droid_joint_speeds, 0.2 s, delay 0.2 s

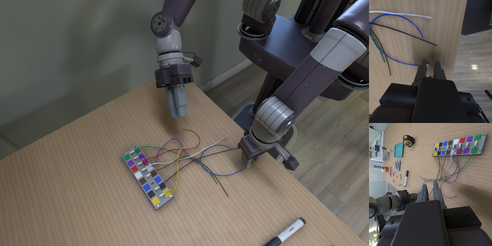R joints 9 23 19 92 71 45 -64, 571 -119 949, 45 61 -66, 21 -79 -58, 16. L joints -13 38 7 93 0 42 -101, 490 91 825, -1 0 -100, -91 40 1, 22. Torso joints 591. Camera 811 126 1423, -40 -37 -84, -67 74 -1

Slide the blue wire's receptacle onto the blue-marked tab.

[0.00, 0.00, 0.00, 0.00, 0.00, 0.00, 0.00, 0.83, 0.00, 0.03, 0.03, -0.01, 0.00, -0.05, 0.00, 0.77, 0.000]
